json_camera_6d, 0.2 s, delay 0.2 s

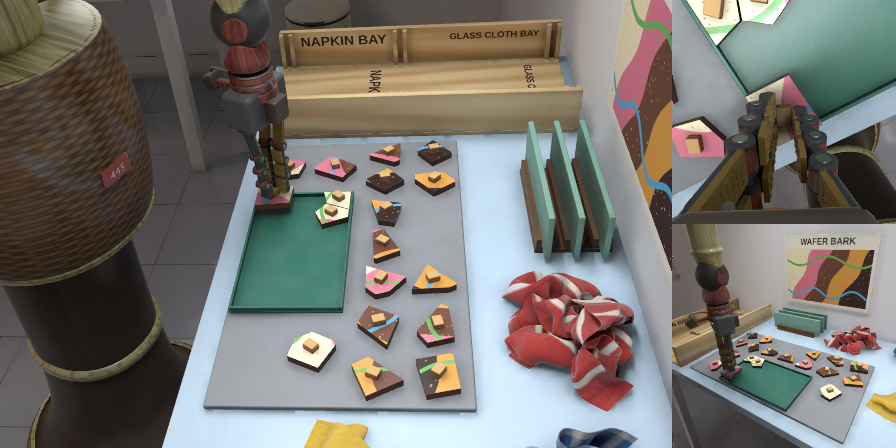R -102 -64 1202, 9 77 63, -52 58 -62, 13. Camera 768, -9 -77 -64
{"arm": {"position": [-0.102, -0.064, 1.202], "rotation": [0.848, 0.273, -0.455, -0.522, 0.580, -0.625], "gripper": 0.013}}

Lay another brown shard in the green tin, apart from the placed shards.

{"arm": {"position": [-0.102, -0.062, 1.202], "rotation": [0.848, 0.273, -0.455, -0.522, 0.580, -0.625], "gripper": 0.011}}
